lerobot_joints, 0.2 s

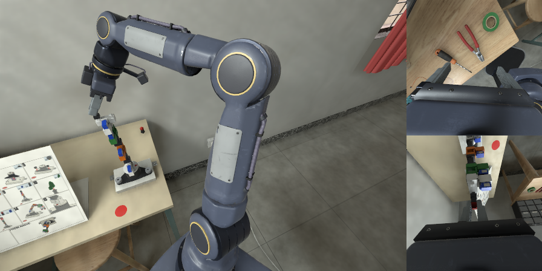R joints 21 9 21 81 6 71 121, 498 -233 377, 33 46 -82, -80 59 0, 12. L joints -28 -34 -51 112 -45 85 -7, 190 470 234, 0 0 -100, 17 -99 0, 110. Torso joints 422. Base. Camera 15 -65 715, 37 -56 -74, -83 -56 0
{"right_j1.pos": 20.8, "right_j2.pos": 9.2, "right_j3.pos": 20.8, "right_j4.pos": 81.1, "right_j5.pos": 5.9, "right_j6.pos": 70.7, "right_j7.pos": 121.1, "right_grip.pos": 11, "left_j1.pos": -28.4, "left_j2.pos": -34.5, "left_j3.pos": -50.5, "left_j4.pos": 112.4, "left_j5.pos": -45.0, "left_j6.pos": 85.2, "left_j7.pos": -6.9, "left_grip.pos": 100, "t1.pos": 422.1, "forward.pos": 0.0, "left.pos": 0.0, "turn_left.pos": 0.0}

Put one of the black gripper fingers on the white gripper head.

{"right_j1.pos": 21.0, "right_j2.pos": 9.4, "right_j3.pos": 20.6, "right_j4.pos": 82.2, "right_j5.pos": 6.1, "right_j6.pos": 69.5, "right_j7.pos": 120.6, "right_grip.pos": 0, "left_j1.pos": -28.4, "left_j2.pos": -34.5, "left_j3.pos": -50.5, "left_j4.pos": 112.4, "left_j5.pos": -45.0, "left_j6.pos": 85.2, "left_j7.pos": -6.9, "left_grip.pos": 100, "t1.pos": 422.1, "forward.pos": 0.0, "left.pos": 0.0, "turn_left.pos": 0.0}
